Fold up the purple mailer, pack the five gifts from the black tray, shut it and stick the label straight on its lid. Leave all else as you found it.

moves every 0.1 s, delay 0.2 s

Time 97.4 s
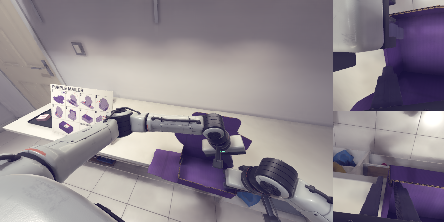C538 R565634293506597523403500524024e612583224 L569620310550587501415548521000e461569320 E526538

L499495500
hold
hold
R501501500501500498497 L503502500
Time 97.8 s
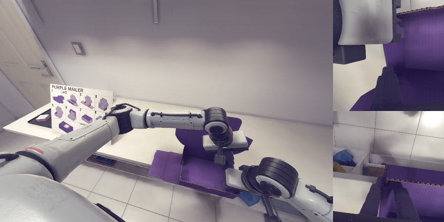C538 R565634293506597523403500524025e612583224 L568615310548587502414547521000e461566321 E526538

R502502500502500495496 L505504501
R501503499502500493508
R501503499501500493497 L501502500
hold
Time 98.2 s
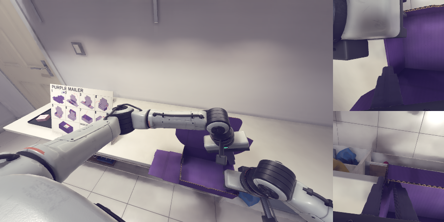C538 R566635293510596525403504524021e612583224 L569616311548588502414547521000e463566321 E526538

R501501500500500499500
hold
R500501500500499499497
hold
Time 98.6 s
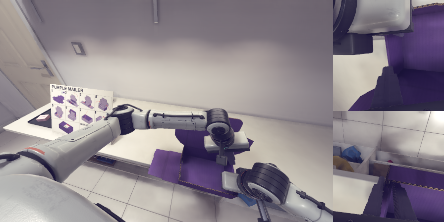C538 R566635293514595526403508524019e611584226 L569616311548588502414547521000e463567321 E526538

R500501500500500500497
hold
R500501500500500500497
hold
